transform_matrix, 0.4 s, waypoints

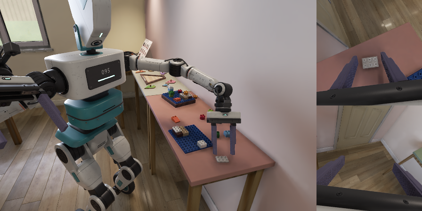R 357 -409 318, 82 -7 -56, 14 -94 31, 128. L 694 92 49, 26 -43 -87, -86 -51 0, 61. Base. Camera 775 -547 554, -48 76 -44, 85 53 0
right matrix: 0.549 0.139 0.824 0.357 0.336 -0.940 -0.065 -0.409 0.765 0.313 -0.563 0.318; gripper: 0.128
left matrix: 0.444 -0.858 0.256 0.694 -0.744 -0.513 -0.428 0.092 0.498 0.000 -0.867 0.049; gripper: 0.061
base: 0.000 0.000 0.000

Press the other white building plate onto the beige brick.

right matrix: 0.549 0.139 0.824 0.357 0.336 -0.939 -0.065 -0.409 0.765 0.313 -0.563 0.318
left matrix: 0.445 -0.858 0.257 0.694 -0.744 -0.514 -0.427 0.092 0.498 -0.001 -0.867 0.019
